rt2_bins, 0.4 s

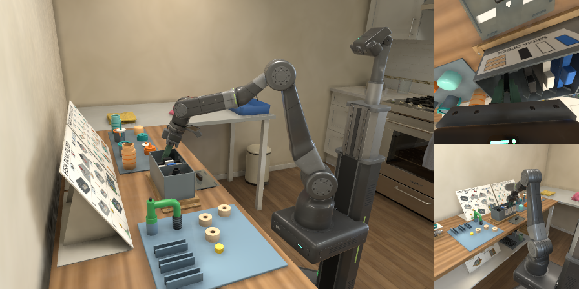R 551 -357 104, 37 -12 -92, 33 95 0, 10. Base. Camera 908 745 573, -45 -83 -34, -88 47 3

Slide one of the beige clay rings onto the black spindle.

0 127 128 131 128 128 128 203 128 128 128
